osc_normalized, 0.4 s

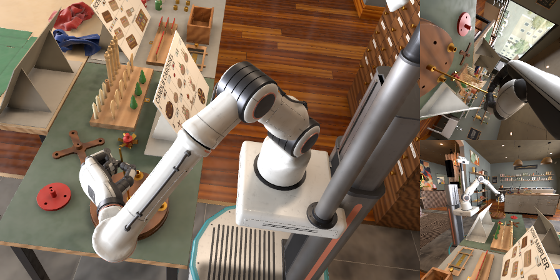R 524 142 241, -26 -94 -23, 96 -26 -1, 0, tips 24 56 155, 27 75 157, 9 64 89, -14 61 80, -31 59 73. Base. Camera 286 770 1059, 1 -68 -74, -99 -10 9

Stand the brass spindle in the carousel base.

[-0.002, -0.036, -0.069, 0.000, 0.000, 0.000, 1.00, 0.000, 0.000, 0.000, 0.000, 0.000, 0.000, 0.000, 0.000, 0.000, 0.000, 0.000, 0.000, 0.000, 0.000, 0.000, 0.000, 0.000, 0.000]
